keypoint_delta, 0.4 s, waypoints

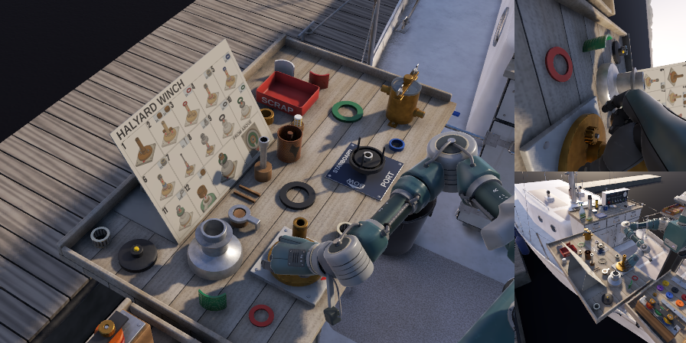R 80 1050 765, 6 82 57, -99 -1 11, 61, tips 15 -4 124, 15 100 125, 7 44 74, -10 40 66, -21 39 59. Base. Camera 1094, 1 71 71, 100 -1 0

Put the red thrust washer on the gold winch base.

R490479500476522460524522460t500514490i500483489m500500500r500499499l500501500 B500500500
